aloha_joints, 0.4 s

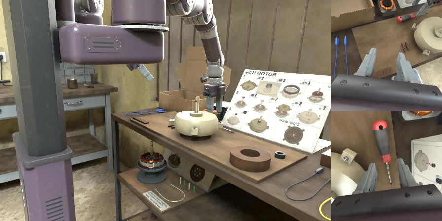R joints -24 94 -12 54 -2 40 115, 568 30 89, 8 1 -100, 100 1 8, 46. L joints 39 32 34 121 121 43 -10, 378 275 224, 56 -30 -77, -47 -88 0, 46. Torso joints 882. Base. Camera -242 -705 352, 57 78 -24, 81 -59 1
[0.676, 0.566, 0.597, 2.110, 2.108, 0.753, -0.177, 0.49, -0.416, 1.641, -0.218, 0.945, -0.038, 0.700, 2.005, 0.48, 0.882, 0.000, 0.000, 0.000]

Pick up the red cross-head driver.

[0.676, 0.567, 0.597, 2.110, 2.108, 0.753, -0.177, 0.49, -0.429, 1.733, -0.210, 0.849, -0.080, 0.669, 2.065, 0.48, 0.882, 0.000, 0.000, 0.000]
